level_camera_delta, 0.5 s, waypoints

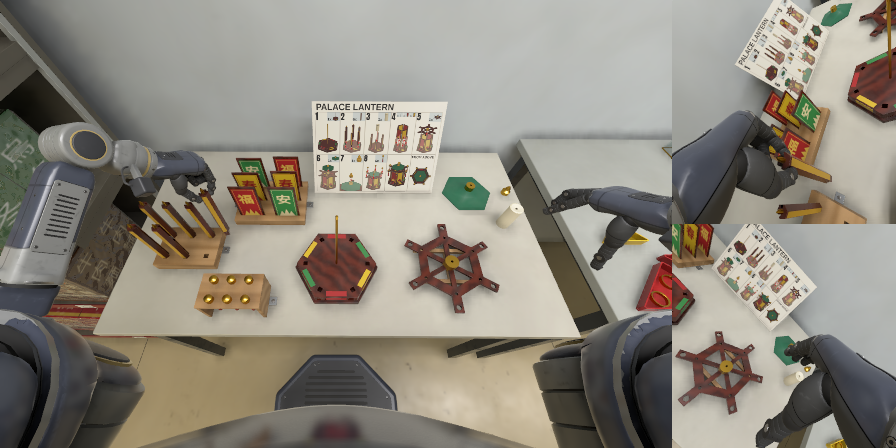R 431 417 244, -1 100 0, -26 -1 97, 96, tips 15 -12 123, 21 106 124, 4 106 125, -13 107 122, -28 104 102. L -307 483 390, -1 100 1, -67 0 -74, 6, tips 15 -32 124, 16 -61 125, 7 -44 65, -10 -41 57, -22 -41 52. Base. Head 0 57. Camera 753, 0 84 54, 100 0 0

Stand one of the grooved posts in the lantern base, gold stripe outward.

R500500499500501499500t500500500 L611497553501464500494t502483494i502517494m500499498r500497498l500500499 B500500500 E501499
